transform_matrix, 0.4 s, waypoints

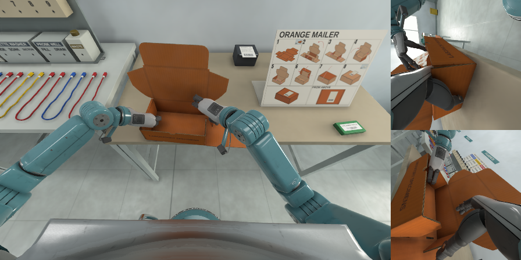R 508 -32 85, 55 5 -84, 54 74 40, 96, tips 15 -12 123, 21 105 124, 4 105 125. L 521 194 22, 67 5 -74, 5 99 10, 3, tips 14 -38 123, 19 -56 123, 4 -56 125. Base. Head 1 57. Camera 156 1 500, 55 1 -84, 2 -100 0
right matrix: -0.640 0.541 0.546 0.508 0.668 0.742 0.048 -0.032 -0.379 0.395 -0.837 0.085; gripper: 0.096; thumb: 0.015 -0.012 0.123; index: 0.021 0.105 0.124; middle: 0.004 0.105 0.125
left matrix: -0.743 0.049 0.668 0.521 0.107 0.993 0.045 0.194 -0.661 0.105 -0.743 0.022; gripper: 0.003; thumb: 0.014 -0.038 0.123; index: 0.019 -0.056 0.123; middle: 0.004 -0.056 0.125
base: 0.000 0.000 0.000
head: 0.017 0.991

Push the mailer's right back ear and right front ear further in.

right matrix: -0.583 0.694 0.422 0.504 0.805 0.562 0.187 -0.046 -0.107 0.449 -0.887 0.100; middle: 0.004 0.106 0.125
left matrix: -0.726 0.051 0.686 0.521 0.109 0.993 0.041 0.195 -0.680 0.104 -0.726 0.012; gripper: 0.000; thumb: 0.020 -0.073 0.104; index: 0.020 -0.037 0.114; middle: 0.005 -0.042 0.118
